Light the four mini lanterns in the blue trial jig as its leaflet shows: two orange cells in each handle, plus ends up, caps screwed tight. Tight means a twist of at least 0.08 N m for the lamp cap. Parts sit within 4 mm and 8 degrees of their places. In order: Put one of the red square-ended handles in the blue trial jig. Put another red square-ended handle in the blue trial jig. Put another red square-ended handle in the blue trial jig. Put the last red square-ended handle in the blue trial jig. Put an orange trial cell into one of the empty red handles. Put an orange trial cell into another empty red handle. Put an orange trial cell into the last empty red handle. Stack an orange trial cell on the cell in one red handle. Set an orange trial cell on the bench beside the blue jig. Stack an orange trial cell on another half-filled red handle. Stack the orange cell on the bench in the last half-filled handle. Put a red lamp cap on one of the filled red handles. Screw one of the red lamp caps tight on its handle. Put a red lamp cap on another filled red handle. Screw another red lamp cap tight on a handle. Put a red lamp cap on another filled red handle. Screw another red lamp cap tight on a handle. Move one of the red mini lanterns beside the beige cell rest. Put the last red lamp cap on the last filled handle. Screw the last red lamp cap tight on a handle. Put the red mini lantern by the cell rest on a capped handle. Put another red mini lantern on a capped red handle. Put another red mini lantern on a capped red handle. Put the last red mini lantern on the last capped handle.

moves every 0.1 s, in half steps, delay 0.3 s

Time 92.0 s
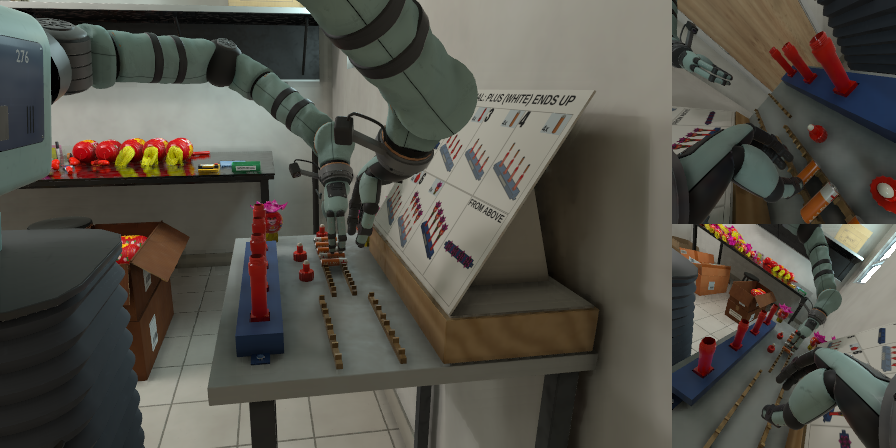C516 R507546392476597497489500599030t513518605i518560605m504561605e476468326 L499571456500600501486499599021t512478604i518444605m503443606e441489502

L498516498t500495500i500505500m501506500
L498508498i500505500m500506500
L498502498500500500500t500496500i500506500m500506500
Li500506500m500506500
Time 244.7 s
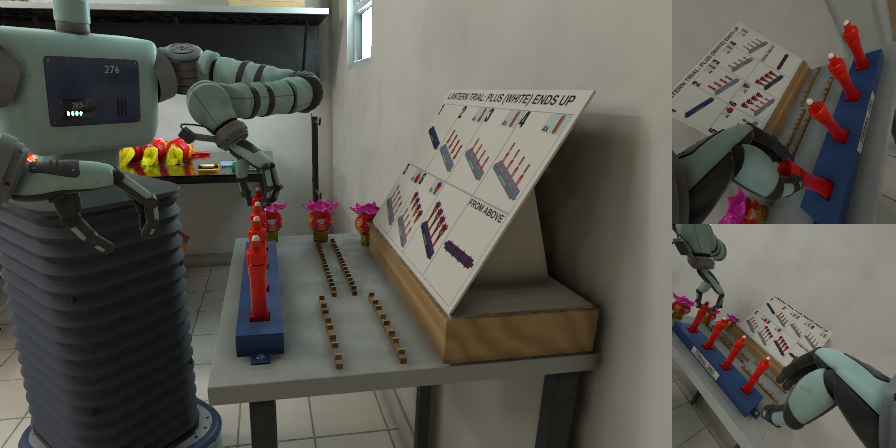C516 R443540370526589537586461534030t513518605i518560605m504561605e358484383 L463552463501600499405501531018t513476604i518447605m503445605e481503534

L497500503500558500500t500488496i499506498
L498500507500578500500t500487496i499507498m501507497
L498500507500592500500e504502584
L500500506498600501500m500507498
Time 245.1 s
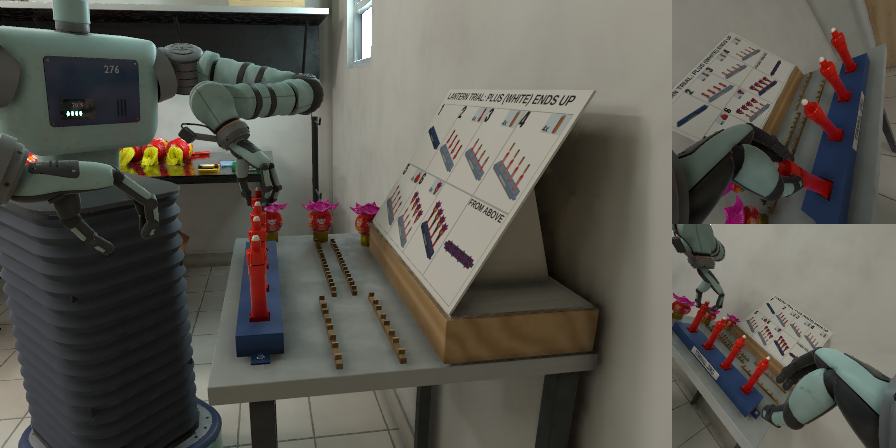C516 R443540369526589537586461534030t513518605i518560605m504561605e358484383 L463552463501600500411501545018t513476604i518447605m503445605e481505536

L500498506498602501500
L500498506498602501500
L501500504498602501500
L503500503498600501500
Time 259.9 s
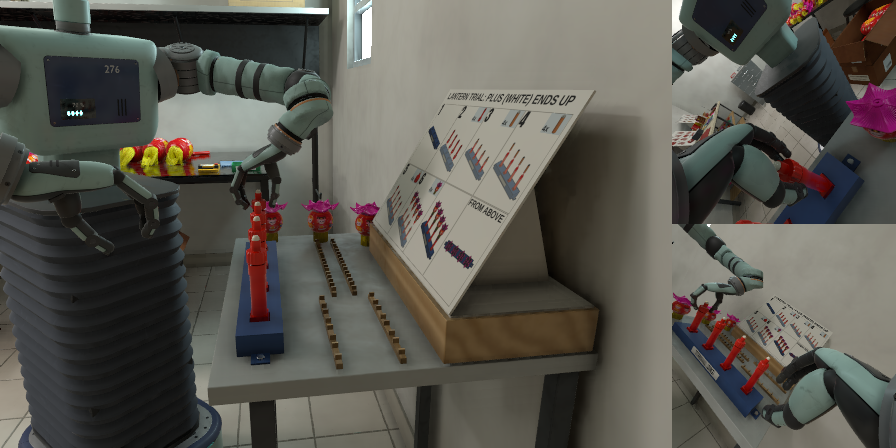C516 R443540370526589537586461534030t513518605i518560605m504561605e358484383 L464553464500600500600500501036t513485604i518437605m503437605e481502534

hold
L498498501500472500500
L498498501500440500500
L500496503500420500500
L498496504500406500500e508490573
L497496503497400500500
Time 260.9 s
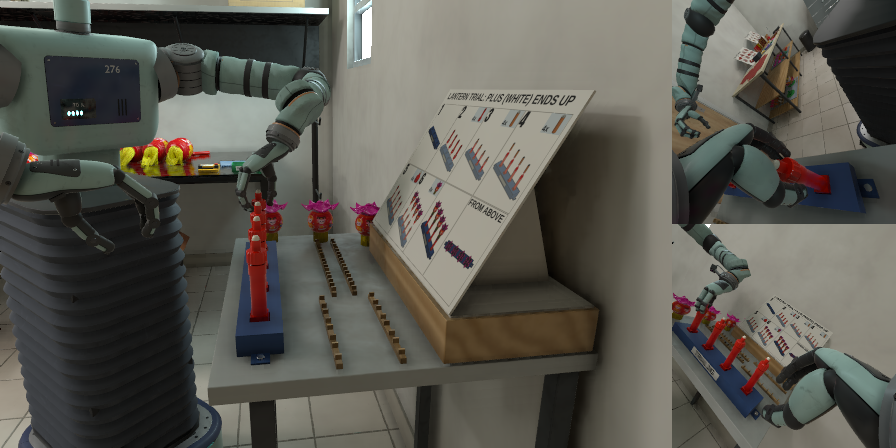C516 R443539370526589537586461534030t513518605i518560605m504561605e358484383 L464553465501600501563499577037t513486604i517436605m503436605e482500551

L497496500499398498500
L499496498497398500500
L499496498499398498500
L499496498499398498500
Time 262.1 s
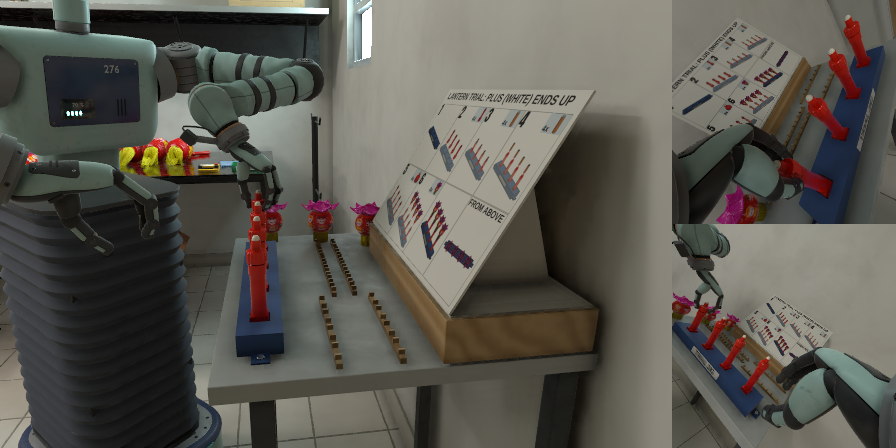C516 R443540369526589537586461534030t513518605i518560605m504561605e358484383 L464553464500600500405500531023t513478605i517443605m503443605e481497533

L498498504500600500500t502477491i499518494m500508497
L498498504497606500500e500488577
L498498504498608501500
L500498503498608501500
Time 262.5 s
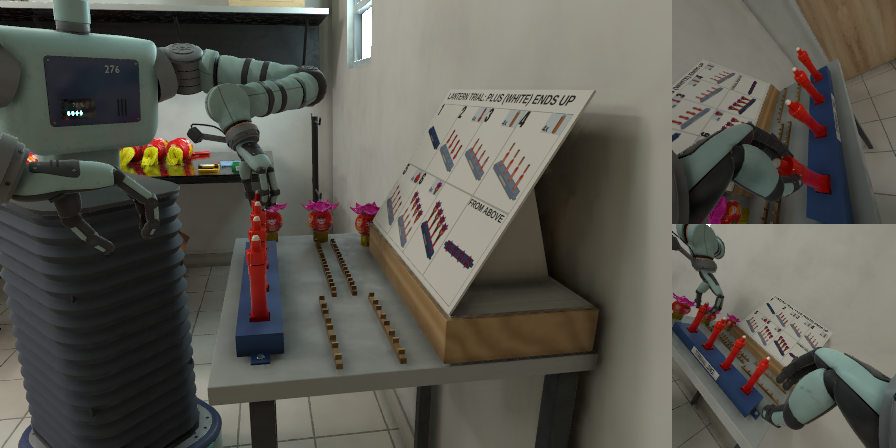C516 R443540370526589537586461534030t513518605i518560605m504561605e358484383 L463554464499600501432499573018t513475604i519444605m504445605e482500545

L501498502498604501500
L504498502498604501500
L503496500498604501500
L498496501498594504500
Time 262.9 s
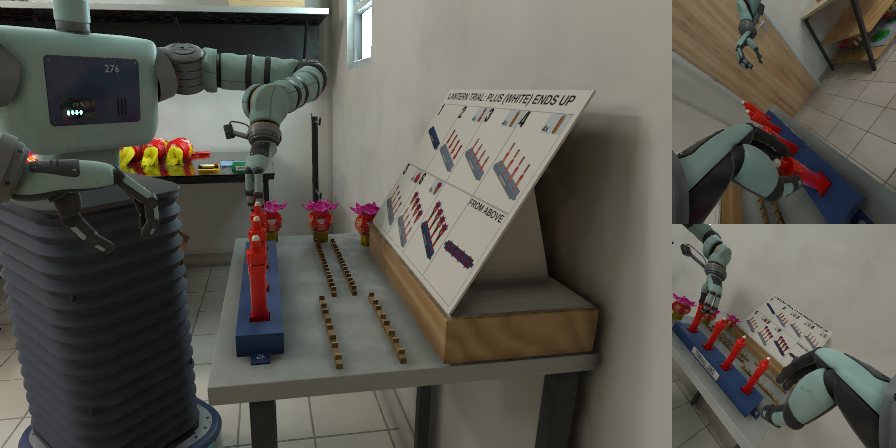C516 R443539370526589537586461534030t513518605i518560605m504561605e358484383 L463554465501600502507498600017t513475604i519444605m503446604e483495557

L497496503498580504500
L498496501498566501500
L498496501500558500500t498479492i498517494m501505498
L497496503502550499500i498518494
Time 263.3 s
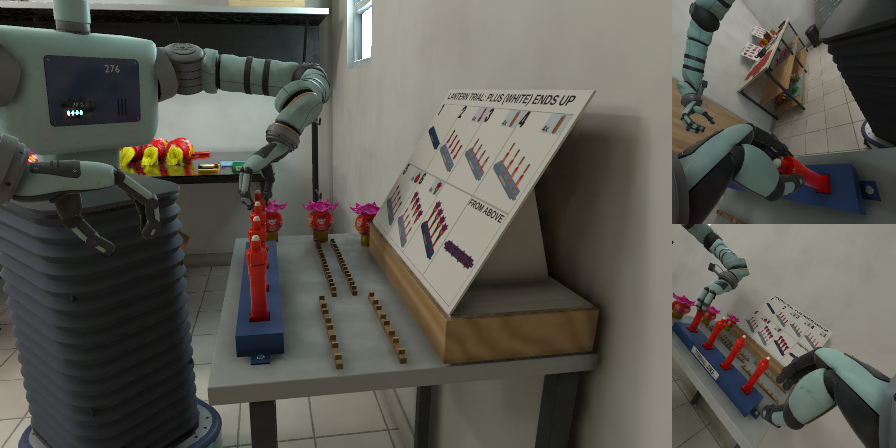C516 R443540370526589537586461534030t513518605i518560605m504561605e358484383 L464554464500600500572500569017t515475604i519444605m503447604e483498552

L497496503502540499500t496478491i498519493m501506498
L497496503500524500500m501505498
Lt494478491m501506498
hold
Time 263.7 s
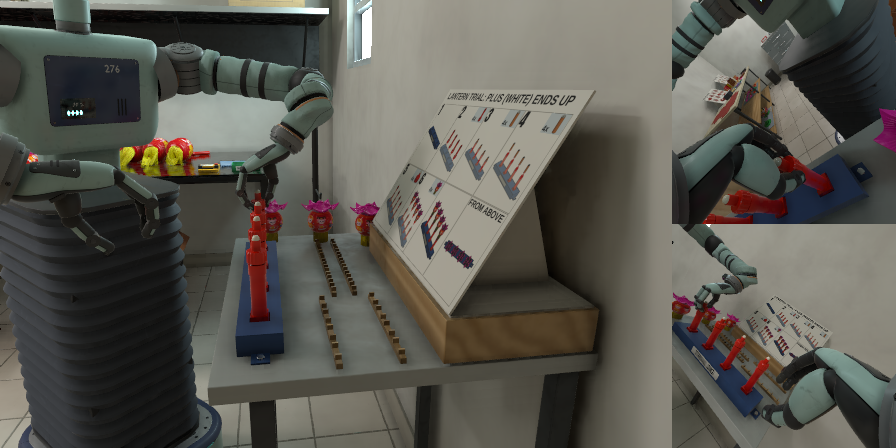C516 R443540370526589537586461534030t513518605i518560605m504561605e358484383 L464554464500600500594501534016t519474604i518444605m503447604e482501543

Lt493478491i500517494
hold
hold
Lt496483494i500514496m501506498
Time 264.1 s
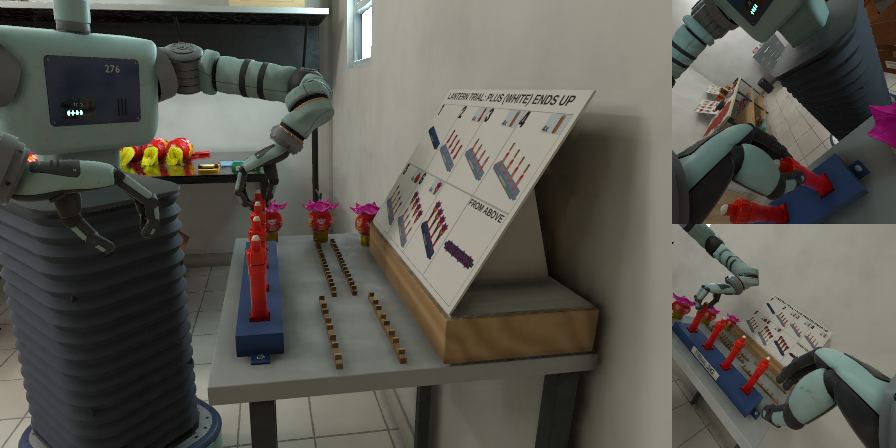C516 R443539370526589537586461534030t513518605i518560605m504561605e358484383 L464554464499600500596501528016t518474604i517445605m503446605e482501540

Lt497493498i500505498m501502499
Lt500501500i500499500m500499500
Lt500501500i500499500
Lt500501500i500498500m500498500
Lt499502500i500498500m500498500
Lt499506500i500495500m500495500
Lt496510500i500493500m500492500
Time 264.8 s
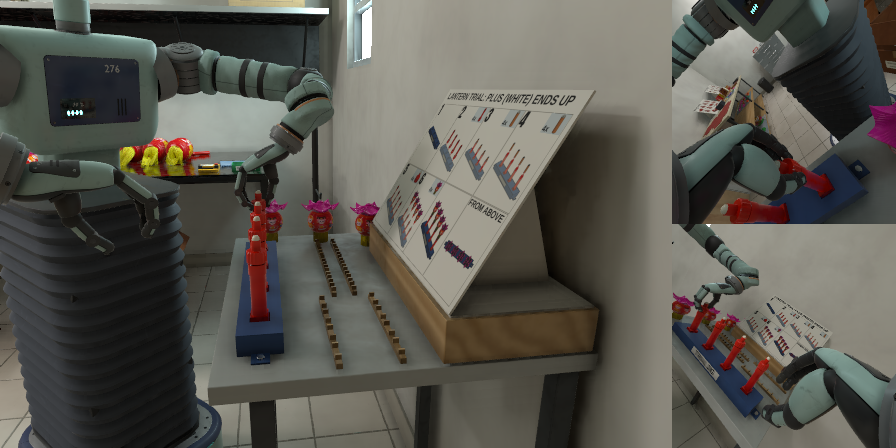C516 R443540370526589537586461534030t513518605i518560605m504561605e358484383 L464553464499600500596501528020t519476604i517443605m503444605e482501540

Lt496507500
Lt496504500m501496500
L500496503
L500486503t498501500
L498474501
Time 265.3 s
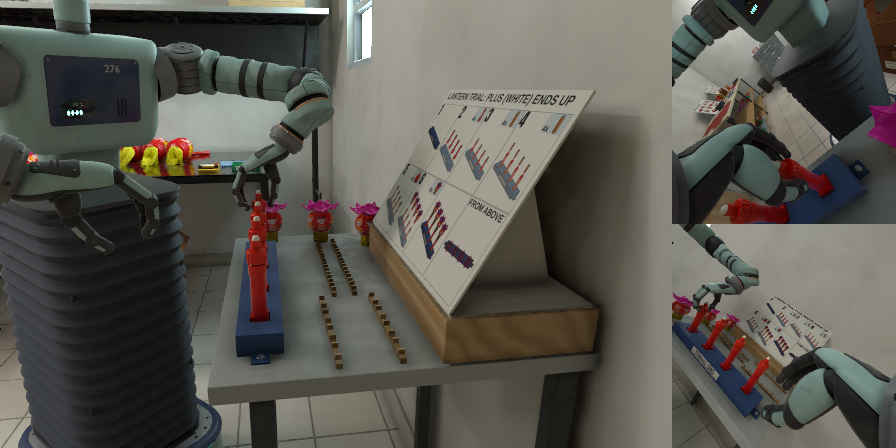C516 R443540370526589537586461534030t513518605i518560605m504561605e358484383 L464553464499600500596501527034t516484604i517437605m503437605e482501540

L500464503498490504500
L502458506495476510500t500503500i501498500m500497500
L506462510490458519500t500508500i501492500m500492500
L512470514485438529500t500513500i500487500m500487500
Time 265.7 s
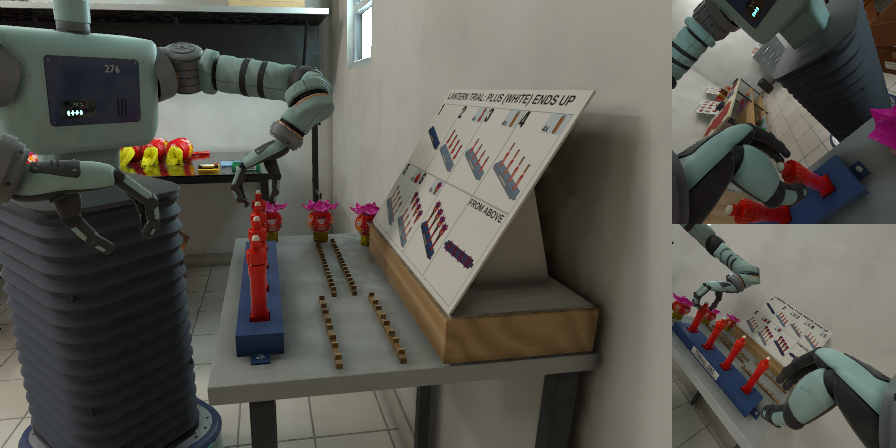C516 R443540370526589537586461534030t513518605i518560605m504561605e358484383 L464551464499600500596501527037t513485604i517436605m504436605e482499540

L514476517485426534500t500513500i500487500m500487500
L514478519487424537500e489506594
L515482524489424539500
L516486528490424540500
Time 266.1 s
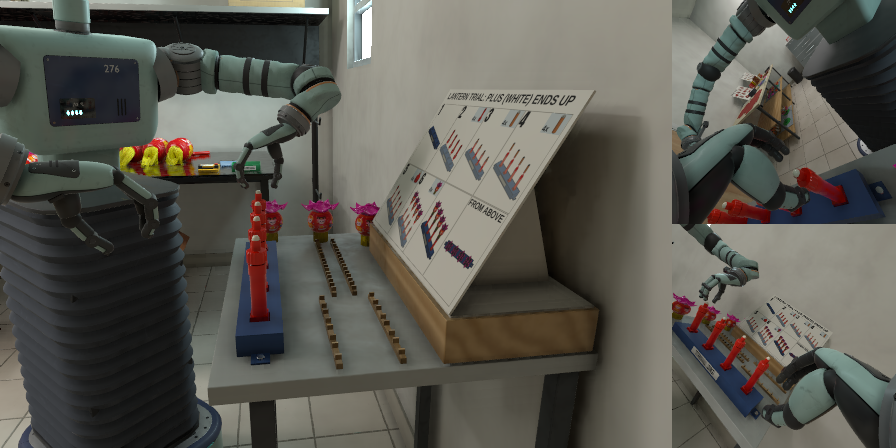C516 R443540370526589537586461534030t513518605i518560605m504561605e358484383 L465543465487599491582516556051t513492604i518429605m504429605e482499552

L517494535491426542500
L518500542491426542500
L522504550490428543500
L524508556490430543500
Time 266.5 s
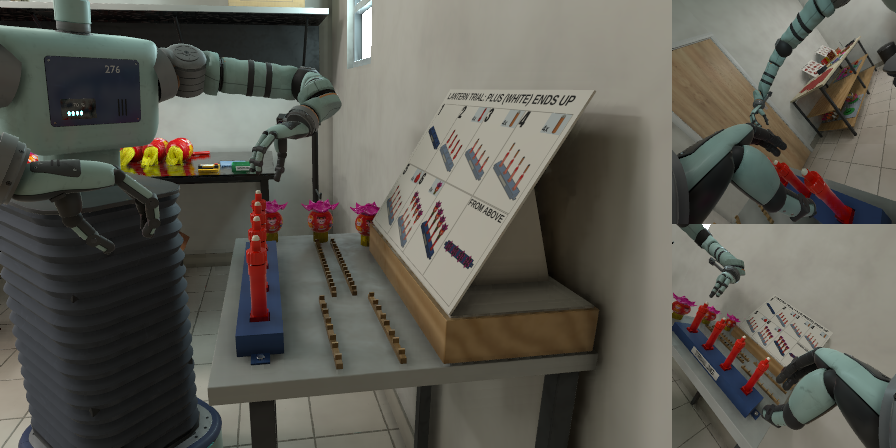C516 R443539370526589537586461534030t513518605i518560605m504561605e358484383 L468539470471591470530538587068t513501604i518421605m504420605e479499574

L527514561489432542500
L527518564487434540500
L527522567487436540500e454510556
L525524568487436540500e457506548
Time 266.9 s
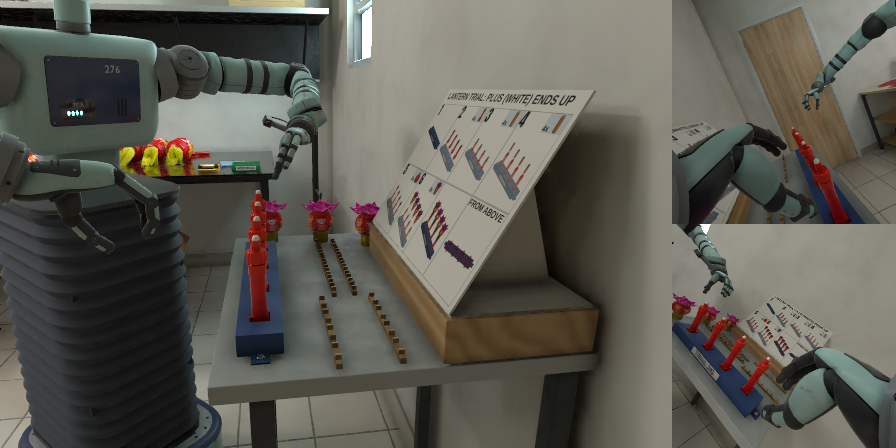C516 R443539370526589537586461534030t513518605i518560605m504561605e358484383 L473540479467577446467544583068t513501604i518421605m504420605e470496592

L524528567484434540500e462512538
L524534567482432540500e468516530
L522542568480432538500e469530525
L520554565482434537500e469550519
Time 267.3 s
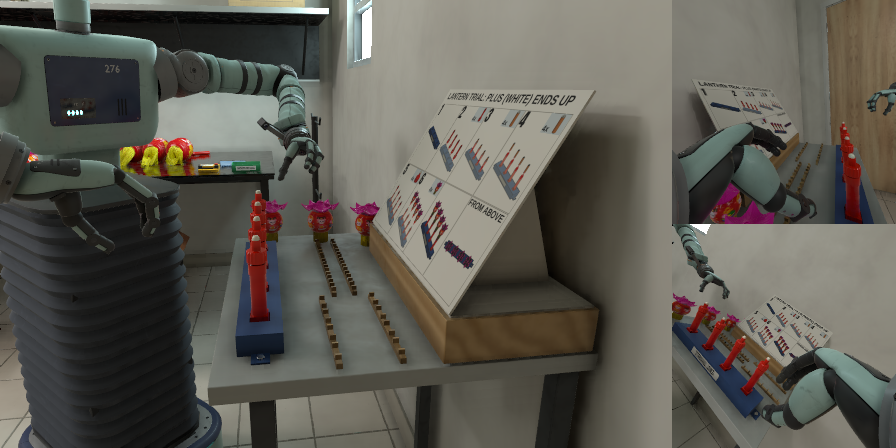C516 R443539370526589537586461534030t513518605i518560605m504561605e358484383 L479544493478562425420532550068t513501604i518421605m504420605e459497605

L520566554487448527500
L520574538492466515500
L516558512495482507500
L508534491
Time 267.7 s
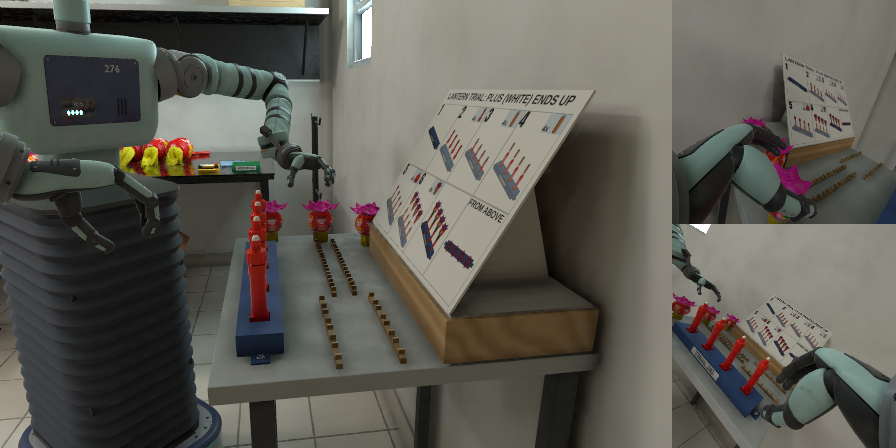C516 R443539370526589537586461534030t513518605i518560605m504561605e358484383 L486553507504547412400508500068t513501604i518421605m504420605e452503611

L501514489
L499502496
hold
hold
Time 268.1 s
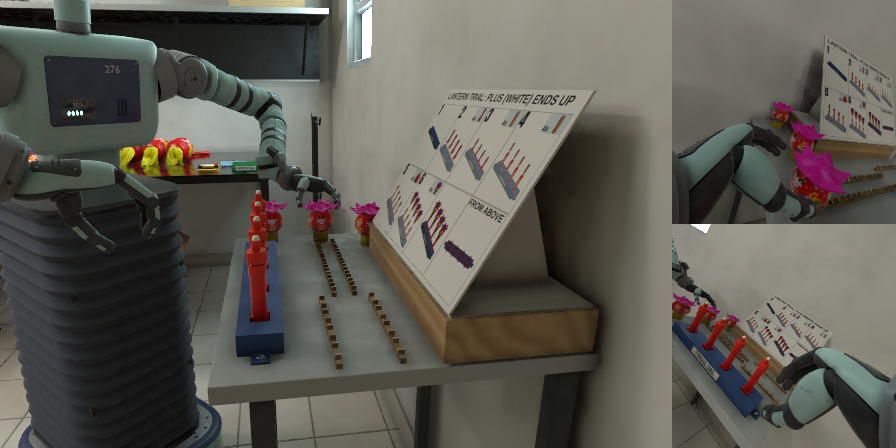C516 R443539370526589537586461534030t513518605i518560605m504561605e358484383 L490566511515543411401500484068t513501604i518421605m504420605e448516610

L499504490
L500510479501500502500
L500512473
L502512472
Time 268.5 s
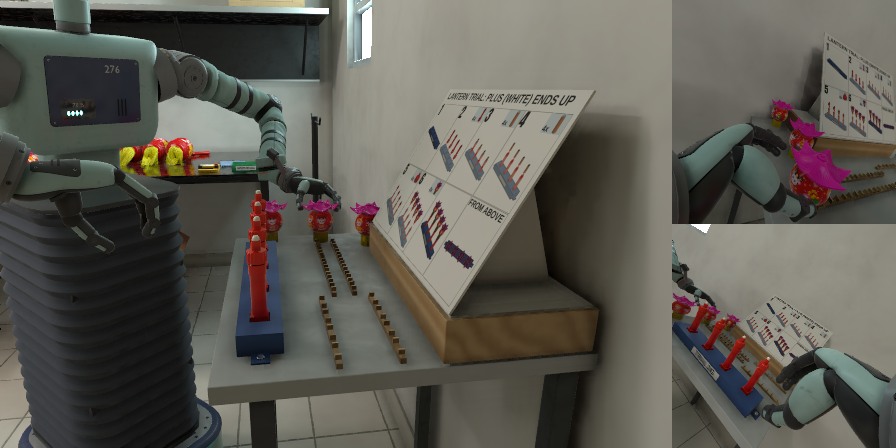C516 R443539370526589537586461534030t513518605i518560605m504561605e358484383 L490566510515543411401501484068t513501604i518421605m504420605e448517610

L502510475
L503508479t500496500i500504500m500503500
L500504484t500493500i500509500m500509500
L499502490i500506500m500511500
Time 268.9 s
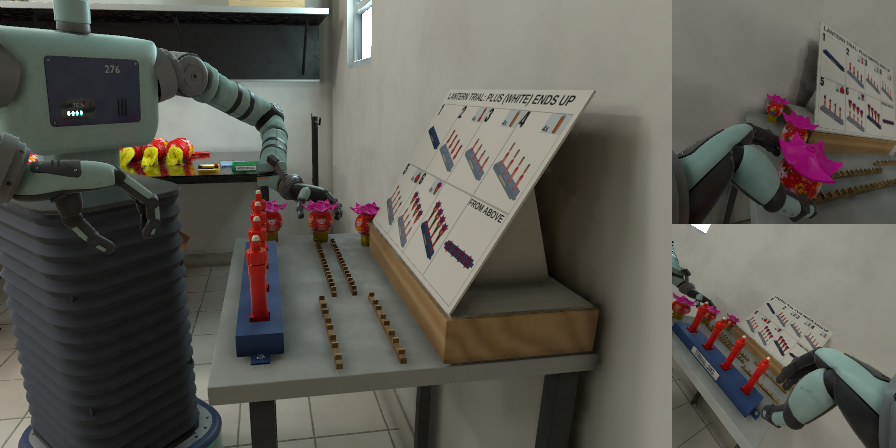C516 R443540370526589537586461534030t513518605i518560605m504561605e358484383 L491570504515544411401500484068t513501604i518421605m504420605e449523606

Lt500494500i500506500m500505500
Lt500494500i500504500m500504500
Lt500497500i500502500m500501500
Lt500493500i500504500m500502500
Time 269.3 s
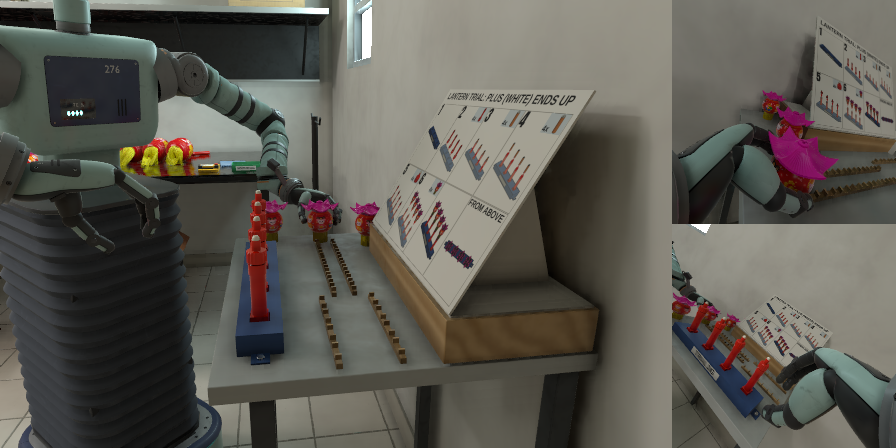C516 R443539370526589537586461534030t513518605i518560605m504561605e358484383 L491571500515544411401500484055t513495604i518427605m504429605e450526603

Lt500489500i500507500m500503500
hold
Lt500488500i499508500m500505500
hold
L498494501m500505499
L498486501
L499474498
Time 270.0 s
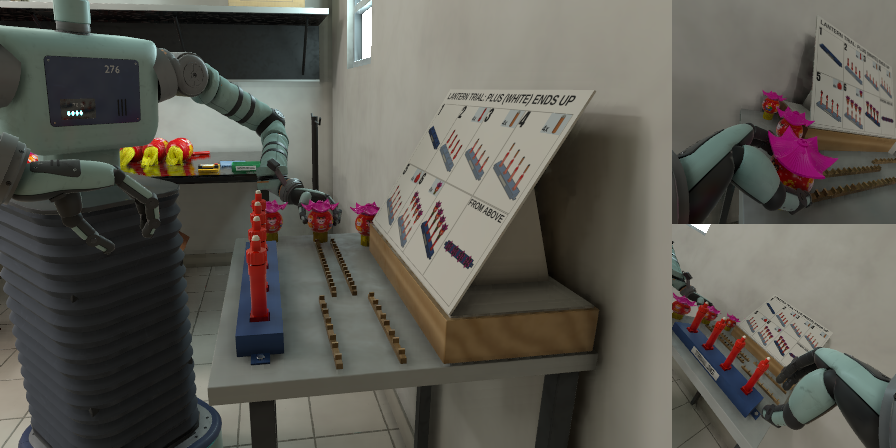C516 R443539370526589537586461534030t513518605i518560605m504561605e358484383 L491571501515544411401500484051t513493605i518429605m503430605e450526603

L494464481499498498500
L491458460499496496500
L488448434501494492500
L482440412502494490500
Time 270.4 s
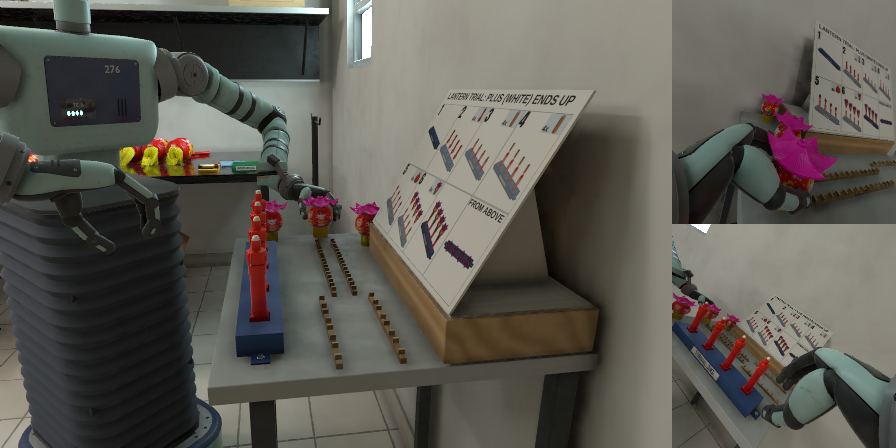C516 R443539370526589537586461534030t513518605i518560605m504561605e358484383 L491568500515544411401500483051t513493605i518430606m503430605e451524603

L480440398503494492500
L479442391502494493500
L479446388500496494500
L481450387500498494500
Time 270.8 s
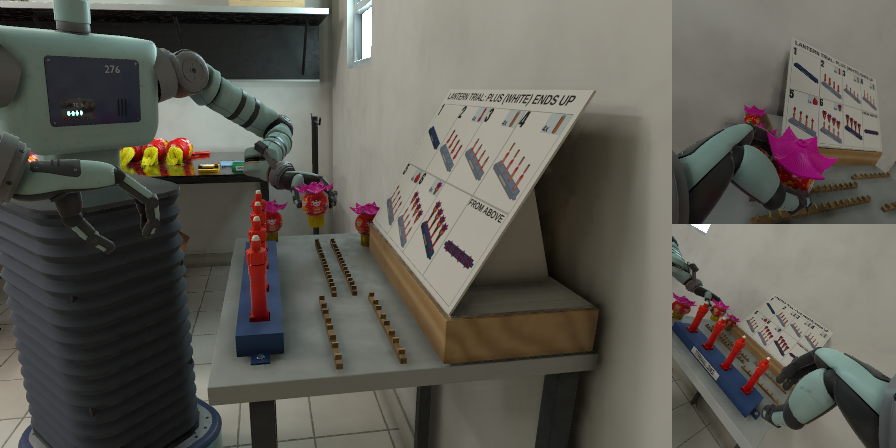C516 R443539370526589537586461534030t513518605i518560605m504561605e358484383 L489557484522544413402506479051t513493605i518430606m503430605e457530592

L481452387500498497500
L482454385
L482456385
L482456385
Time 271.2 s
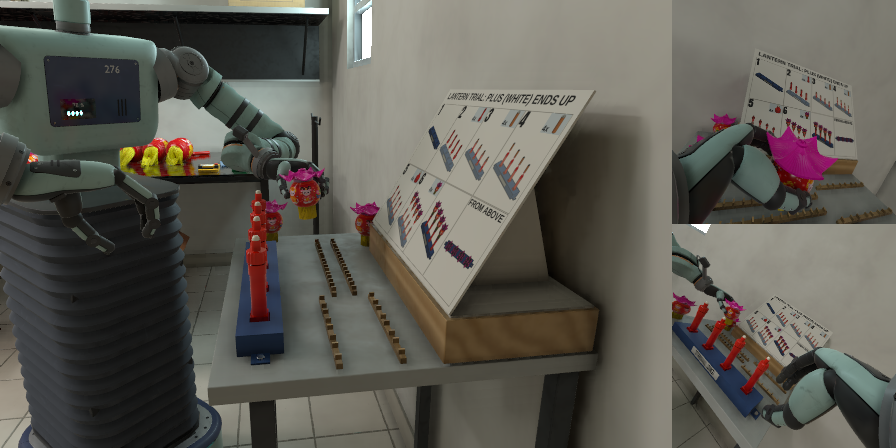C516 R443540370526589537586461534030t513518605i518560605m504561605e358484383 L485545455526544414404510476051t513493605i518430606m503430605e464540558

L481458387500500503500
L481460387500502506500
L478460386498504507500
L476464391498504510500
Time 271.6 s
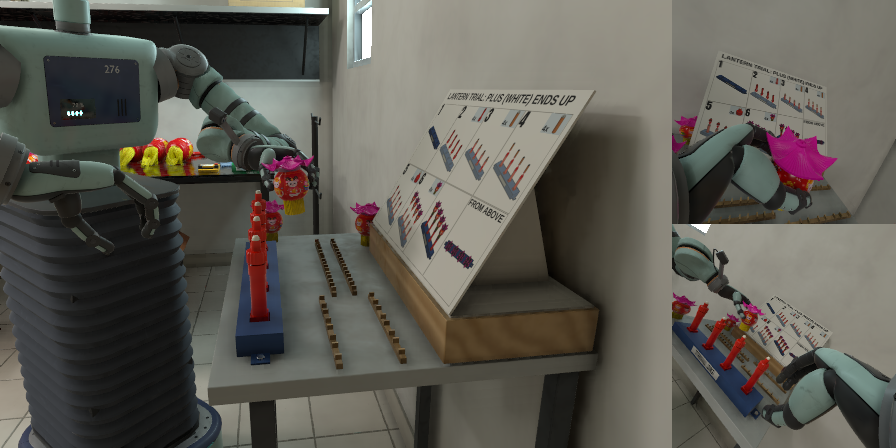C516 R443540370526589537586461534030t513518605i518560605m504561605e358484383 L482537431526544414404510476051t513493605i518430606m503430605e464539536

L477474401496506511500
L480488416496506511500
L489504448497504508500
L497516479497502505500e484494482
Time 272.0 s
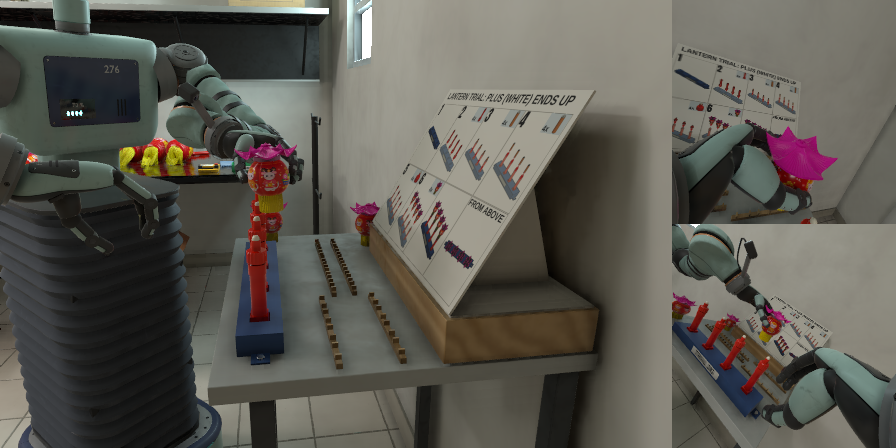C516 R443540369526589537586461534030t513518605i518560605m504561605e358484383 L476529405521545413403504478051t513493605i518430606m503430605e458531511

L502512496
hold
hold
hold
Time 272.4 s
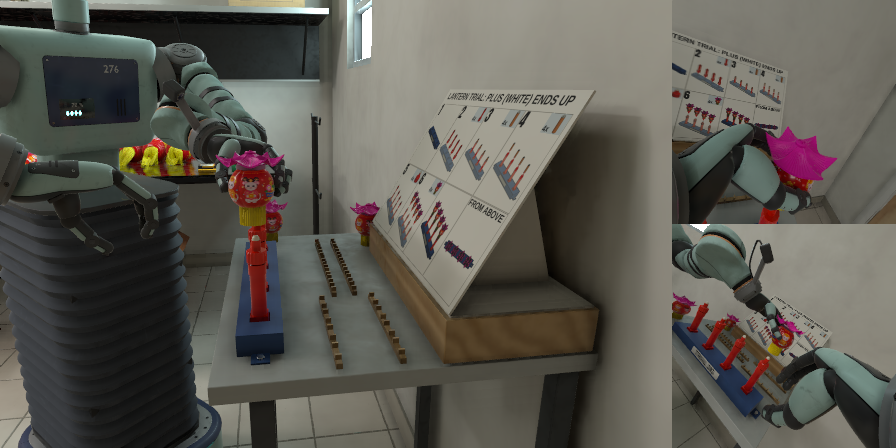C516 R443540369526589537586461534030t513518605i518560605m504561605e358484383 L474531394517545412402498481051t513493605i518430606m503430605e452527500

hold
hold
L501496504
L502496506
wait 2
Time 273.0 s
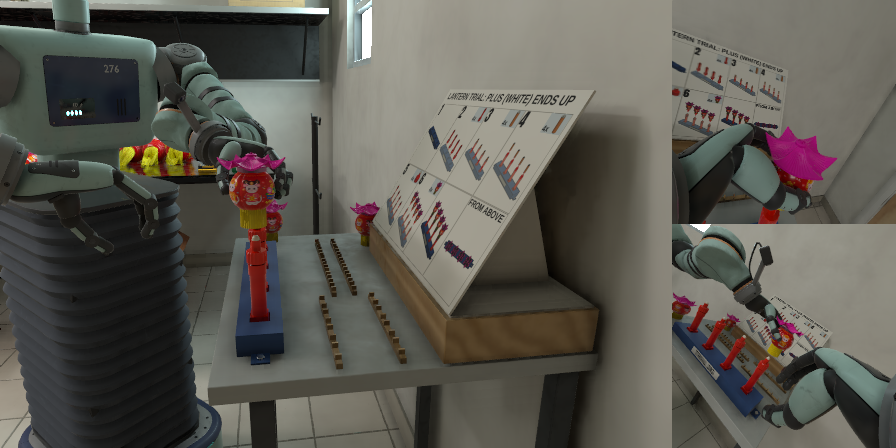C516 R443540370526589537586461534030t513518605i518560605m504561605e358484383 L474531394517545412402498481051t513493605i518430606m503430605e452527500

hold
L497502503504500499500
L497508503506500498500
L497510503504502499500
L498510501
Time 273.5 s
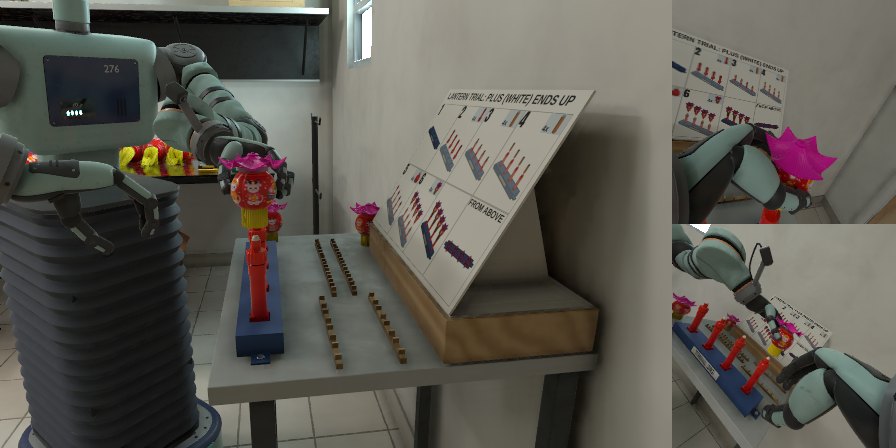C516 R443540370526589537586461534030t513518605i518560605m504561605e358484383 L474531394517545412402498481051t513493605i518430606m503430605e452527500

L500508503502500499500
L498508504
L498508504
L500506503
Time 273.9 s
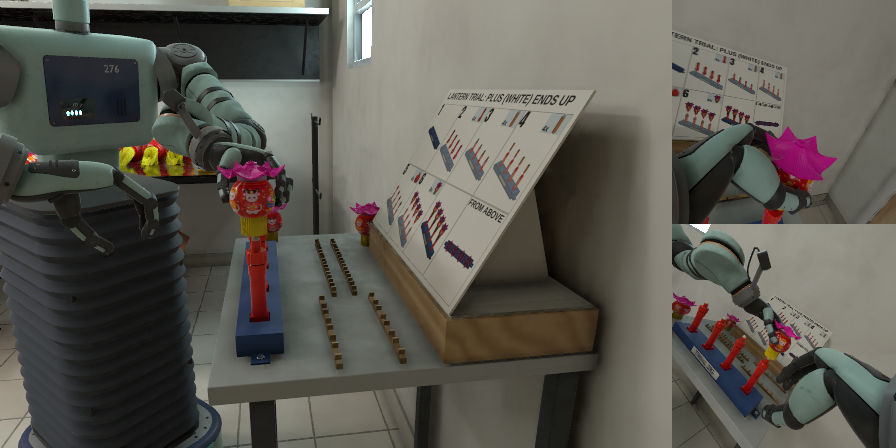C516 R443540370526589537586461534030t513518605i518560605m504561605e358484383 L474534394516547413402500481051t513493605i518430606m503430605e451528500

hold
hold
hold
L500500506
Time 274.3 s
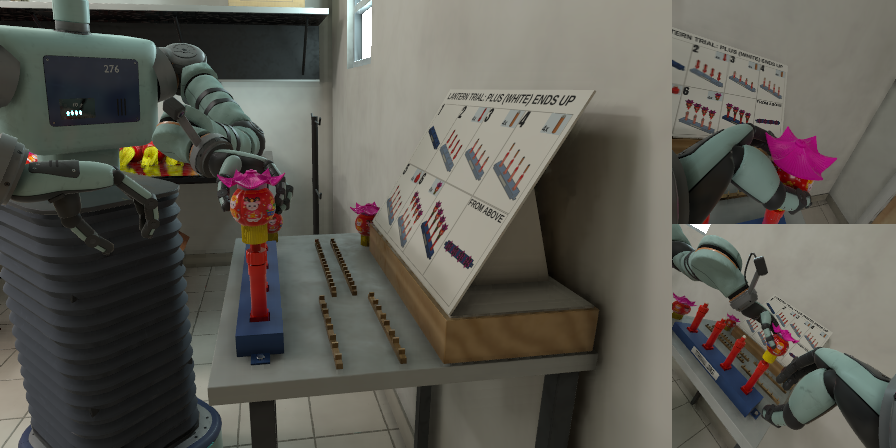C516 R443540370526589537586461534030t513518605i518560605m504561605e358484383 L474537394517548414402500481051t513493605i518430606m503430605e450529500

L500506506
L500506503497498500500
L498506501
L500504503500500500500
L498500504t500491500i500505500m501503500
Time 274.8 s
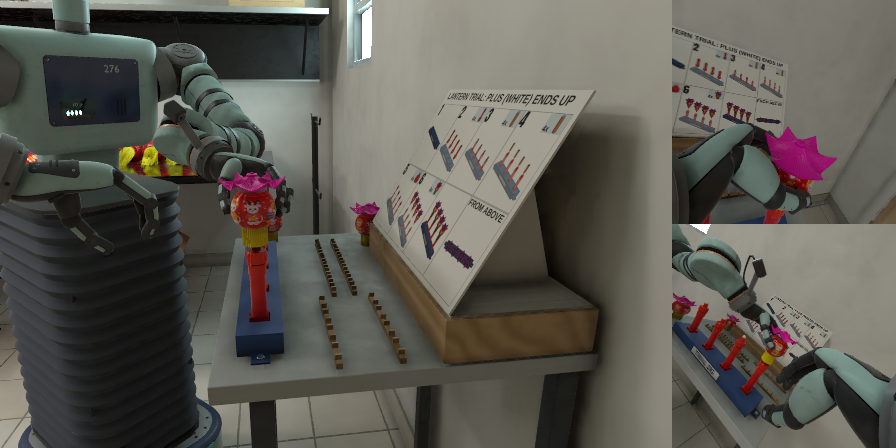C516 R443540370526589537586461534030t513518605i518560605m504561605e358484383 L474538394517548414402500481051t513493605i518430606m503430605e450529501

L498498504t500497500i500502500m500501500
Lt500501500i500499500m500499500
Lt500501500i500499500m500499500
Lt500502500i500498500m500498500
